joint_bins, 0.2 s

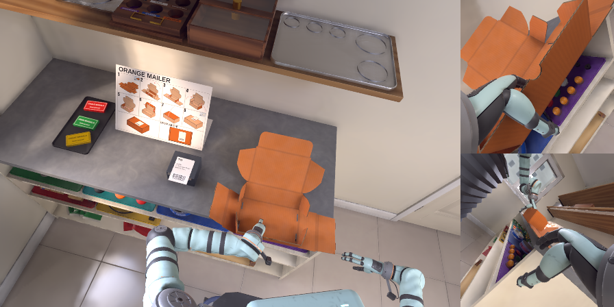R joints 11 45 -4 65 151 -102 -71, 394 -344 836, 13 56 -82, 19 79 58, 70, tips 13 -2 104, 18 80 105, 3 81 105. L joints 45 34 -68 119 44 -100 103, 394 42 873, 4 0 -100, -97 22 -4, 81, tips 14 5 103, 18 -89 104, 4 -90 105. Torso joints 304. Base. Camera 33 168 1967, 54 5 -84, 22 -97 9

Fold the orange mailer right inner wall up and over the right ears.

134 118 127 109 122 123 118 221 128 128 128 128 128 128 128 128 128 128 128 128 127 127 129 128 249 128 128 128 128 128 128 128 128 128 129 128 128 128
